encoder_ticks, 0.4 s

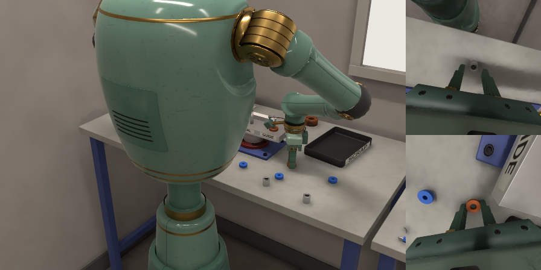R joints 49 30 -88 86 77 -83 146, 385 -148 14, 0 0 -100, 86 50 0, 30. L joints 49 54 -102 122 63 -80 104, 239 224 49, 0 0 -100, 0 100 0, 38. Torso joints 500. Base. Camera -816 -722 798, 70 55 -46, 61 -79 -3
2609,2385,1047,3023,2923,1109,3707,30,2610,2661,882,3431,2769,1141,3227,38,500,0,0,2048

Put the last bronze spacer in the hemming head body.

2622,2394,1049,3051,2940,1085,3727,0,2610,2661,882,3432,2769,1141,3227,38,500,0,0,2048
